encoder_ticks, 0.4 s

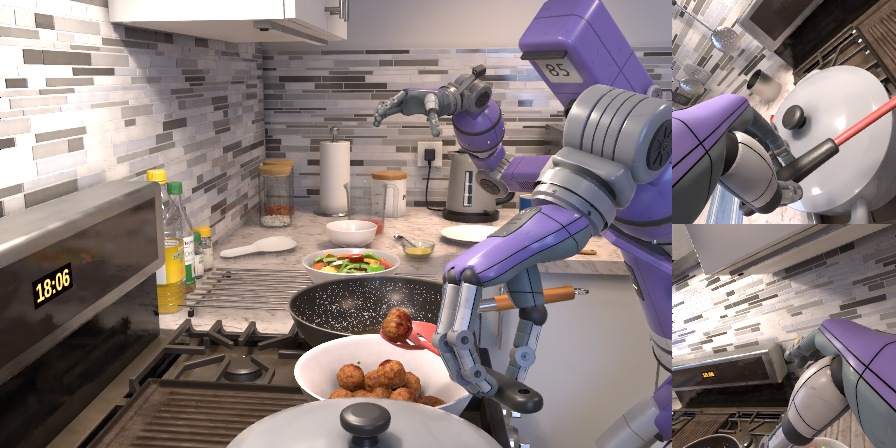R joints 97 56 -26 127 -103 62 -100, 474 -93 359, 20 84 -50, 95 -3 32, 96, tips 15 -12 123, 21 106 124, 4 106 125, -13 107 122. L joints 147 79 -76 33 70 -75 -40, 385 788 220, -2 25 -97, -96 -29 -6, 18, tips 16 -29 124, 22 -61 126, 5 -63 125, -12 -61 122. Torso joints 401. Camera 444 1303 454, 12 -97 -21, -99 -13 -1
3152,2690,1756,3490,879,2754,906,96,15,-12,123,21,106,124,4,106,125,-13,107,122,3718,2946,1178,2421,2839,1191,1595,18,16,-29,124,22,-61,126,5,-63,125,-12,-61,122,401

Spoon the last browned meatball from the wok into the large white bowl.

3152,2690,1756,3490,879,2753,906,96,15,-12,123,21,106,124,4,106,125,-13,107,122,3718,3005,1152,2640,2678,1193,1717,3,17,-61,112,20,-41,117,4,-56,122,-12,-58,121,401
